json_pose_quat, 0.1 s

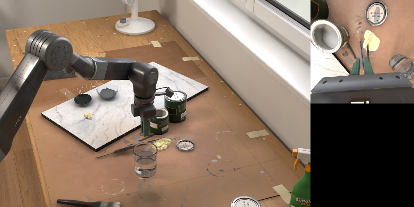R 305 619 60, 0 0 -100, 71 -71 0, 13. Camera 1001 -707 1098, -38 76 -53, 90 44 -1
{"arm": {"position": [0.305, 0.619, 0.060], "rotation": [0.001, -0.924, -0.383, 0.001], "gripper": 0.013}}

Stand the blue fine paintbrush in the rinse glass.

{"arm": {"position": [0.305, 0.619, 0.057], "rotation": [0.000, -0.923, -0.385, 0.002]}}
